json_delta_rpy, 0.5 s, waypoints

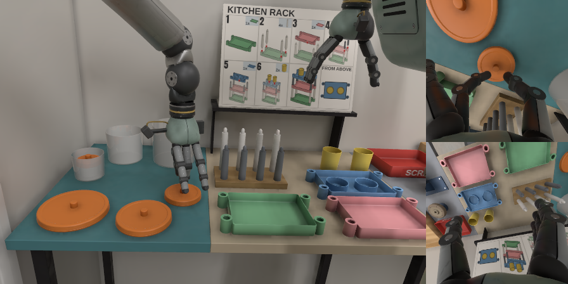R 404 75 313, 0 0 -100, 0 100 0, 126, tips 0 -75 145, 23 74 147, 0 74 147, -23 74 147. L 311 433 65, -3 -1 -100, 86 51 -3, 21, tips 0 21 145, 23 -102 129, 0 -18 146, -23 -102 129. Base. Camera -333 287 400, 93 10 -35, 13 -99 5

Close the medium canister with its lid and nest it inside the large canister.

{"right": {"position": {"x": -0.1, "y": 0.3, "z": 0.0}, "rotation": {"roll": 0.1, "pitch": -0.1, "yaw": 0.0}}, "left": {"position": {"x": -0.9, "y": -4.4, "z": -3.1}, "rotation": {"roll": -0.3, "pitch": 0.0, "yaw": -0.4}, "thumb": {"thumb_x": 0.0, "thumb_y": 0.1, "thumb_z": 0.0}, "index": {"index_x": 0.0, "index_y": -0.1, "index_z": -0.1}, "middle": {"middle_x": 0.0, "middle_y": -0.1, "middle_z": 0.0}, "ring": {"ring_x": 0.0, "ring_y": 0.1, "ring_z": 0.1}}, "base": {"forward": 0.0, "left": -0.1, "turn_left": 0.0}}
